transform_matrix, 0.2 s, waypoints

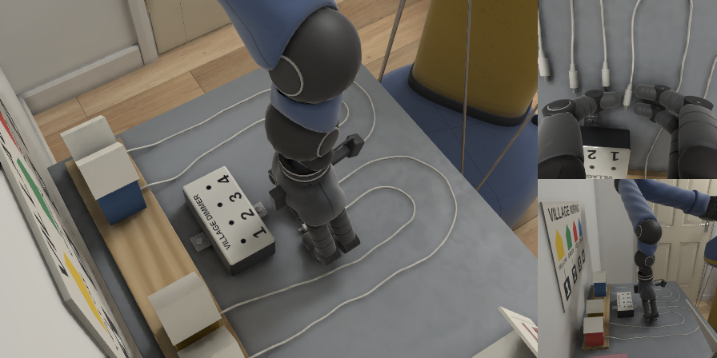R 722 -94 4, -9 4 -100, 49 87 0, 19, tips 0 -22 159, 15 20 160, -15 20 160. Camera 1107 56 813, -45 -25 -86, -47 88 -1
matrix: -0.870 0.485 -0.086 0.722 0.484 0.874 0.044 -0.094 0.097 -0.004 -0.995 0.004; gripper: 0.019; thumb: 0.000 -0.022 0.159; index: 0.015 0.020 0.160; middle: -0.015 0.020 0.160

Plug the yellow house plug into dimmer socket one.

matrix: -0.870 0.485 -0.085 0.714 0.483 0.874 0.044 -0.088 0.096 -0.003 -0.995 0.001
